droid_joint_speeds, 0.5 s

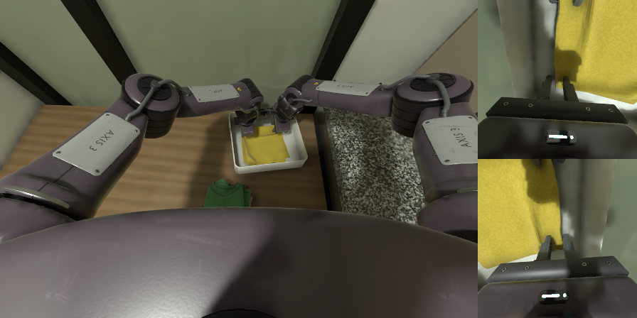R joints 77 24 -115 64 -43 -6 36, 608 -155 30, 27 7 -96, 95 11 28, 22. L joints 75 -8 -121 44 -51 -5 66, 593 -27 30, 27 0 -96, -96 -12 -27, 22. Torso joints 812. Base. Head 0 64. Camera 120 -1 721, 43 0 -90, 0 -100 0

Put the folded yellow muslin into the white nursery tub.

[0.03, -0.04, 0.01, -0.08, -0.01, 0.04, -0.04, 0.80, 0.02, -0.02, 0.00, -0.08, 0.00, 0.02, -0.04, 0.80, 0.000, 0.000, 0.000, 0.000, 0.00, 0.00]
